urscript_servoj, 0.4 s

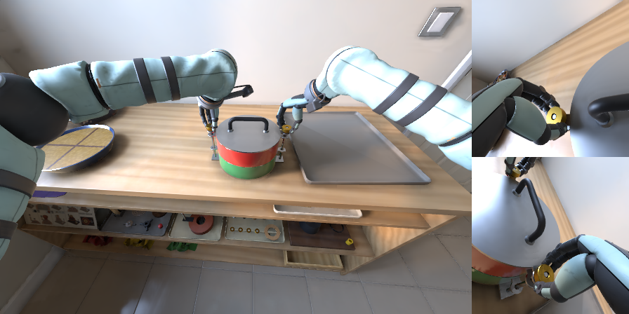R joints 96 55 -56 85 107 -82 37, 643 -117 137, 0 0 -100, 79 61 0, 21, tips 12 22 104, 20 56 105, 5 56 105. L joints 118 45 -86 82 110 -114 135, 643 115 136, 0 0 -100, -79 -61 0, 20, tips 14 -24 104, 21 -56 105, 6 -57 105. Torso joints 149. Base. Head 4 29. Camera 220 5 413, 72 6 -69, 7 -100 -2
servoj([1.6704, 0.9623, -0.9759, 1.4784, 1.8607, -1.4316, 0.6504]) # right
rq_move(187) # right
set_thumb([0.012, 0.022, 0.104]) # right
set_index([0.020, 0.056, 0.105]) # right
set_middle([0.005, 0.056, 0.105]) # right
servoj([2.0544, 0.7846, -1.4956, 1.4265, 1.9126, -1.9875, 2.3646]) # left
rq_move(192) # left
set_thumb([0.014, -0.024, 0.104]) # left
set_index([0.021, -0.056, 0.105]) # left
set_middle([0.006, -0.057, 0.105]) # left
set_torso([0.149])
set_base([0.000, 0.000, 0.0000])
set_head([0.0682, 0.5037])

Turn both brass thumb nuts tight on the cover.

servoj([1.8744, 0.9175, -1.2540, 1.5682, 1.6879, -1.7244, 1.7513]) # right
rq_move(250) # right
set_thumb([0.018, 0.056, 0.088]) # right
set_index([0.018, 0.041, 0.100]) # right
set_middle([0.004, 0.038, 0.097]) # right
servoj([1.8149, 0.9625, -1.1849, 1.5834, 1.6798, -1.5554, 1.3959]) # left
rq_move(255) # left
set_thumb([0.016, -0.057, 0.088]) # left
set_index([0.017, -0.038, 0.098]) # left
set_middle([0.005, -0.039, 0.097]) # left
set_base([0.000, 0.000, 0.0010])
set_head([0.0684, 0.5057])
